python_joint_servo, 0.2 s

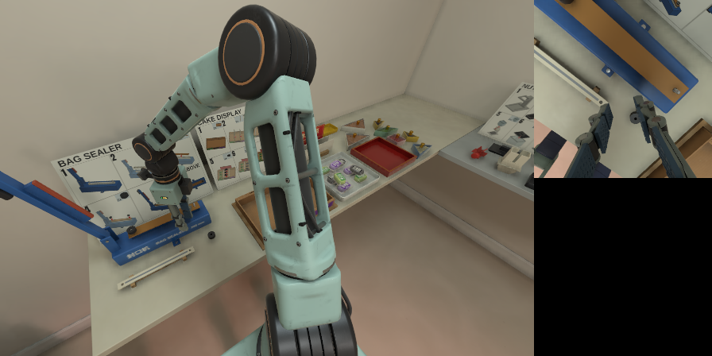R joints 24 32 43 110 -28 49 -22, 480 84 114, 0 1 -100, 82 -57 0, 36. Torso joints 351. Base. Camera -10 90 673, 62 -40 -68, -54 -84 0
arm.servo_j([0.421, 0.557, 0.758, 1.914, -0.492, 0.859, -0.377])
arm.gripper.move(0.036)
torso.move(0.351)
base.move(0.000, 0.000, 0.000)

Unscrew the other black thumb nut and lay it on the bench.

arm.servo_j([0.218, 0.593, 0.659, 1.771, -0.428, 0.914, 0.054])
